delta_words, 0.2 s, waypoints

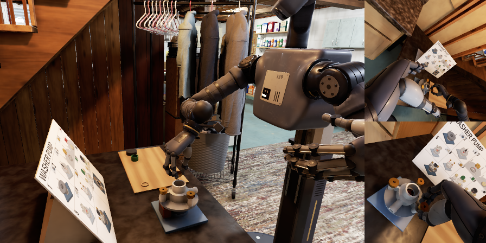R 0 391 700, 0 100 0, -80 0 -60, 16, tips 15 31 124, 24 61 126, 6 63 125, -11 43 56, -22 42 51. L 236 138 397, -50 11 86, 76 -41 50, 96, tips 15 12 123, 21 -106 124, 4 -106 125, -13 -107 122, -28 -104 102. Base. Camera 1281, 1 29 96, 100 -3 0

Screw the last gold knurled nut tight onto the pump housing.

R down 3 near 1 tipaway 0 close 15t501513496i498491497m500495498r500500500l501499500 L away 1t500500500 B500500500
